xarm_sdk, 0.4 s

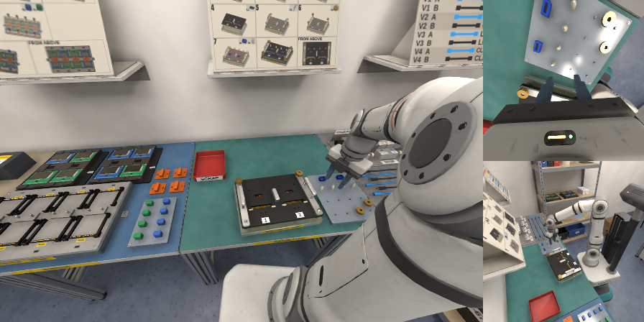R 392 -152 112, 1 0 -100, -80 -60 -1, 40. Base. Camera 6 155 549, 73 4 -68, 6 -100 0
arm.set_servo_cartesian([392.0, -152.3, 112.0, -179.4, -0.5, -53.3])
arm.set_gripper_position(312)
base.move(0.0, 0.0, 0.0)

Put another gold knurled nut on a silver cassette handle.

arm.set_servo_cartesian([353.5, -216.5, 93.0, -180.3, -0.2, -9.8])
